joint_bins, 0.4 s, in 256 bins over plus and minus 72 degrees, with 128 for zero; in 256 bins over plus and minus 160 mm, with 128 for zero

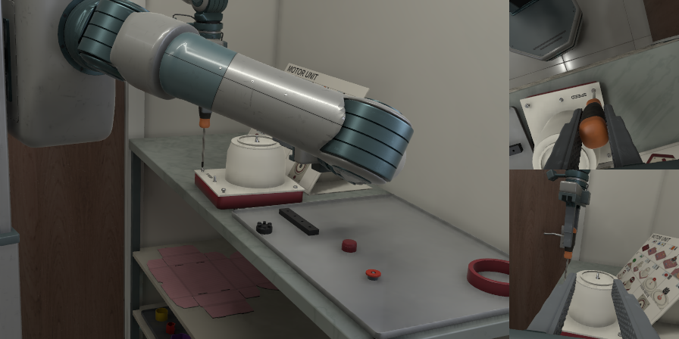R joints 63 67 -90 115 5 30 -122, 520 -137 198, 19 98 -5, 98 -19 0, 50. L joints 113 38 -112 123 101 -74 60, 495 161 204, 0 0 -100, 34 94 0, 29. Torso joints 766. Base. Camera -430 -1273 554, 58 76 -28, 81 -59 5

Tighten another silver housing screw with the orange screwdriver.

128 128 128 128 128 128 128 100 131 127 123 128 128 133 194 37 128 128 128 128
